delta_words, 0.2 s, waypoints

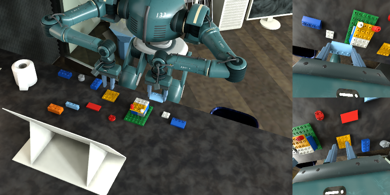R -127 1067 1156, 0 100 -1, -93 0 37, 27. L 97 1072 1099, 0 100 -1, -93 1 37, 62. Base. Camera 1169, 3 70 71, 100 -4 0

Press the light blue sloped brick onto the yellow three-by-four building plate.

R left 47 down 7 away 33 tipaway 0 L left 48 up 11 near 6 tipaway 0 close 10 B500500500
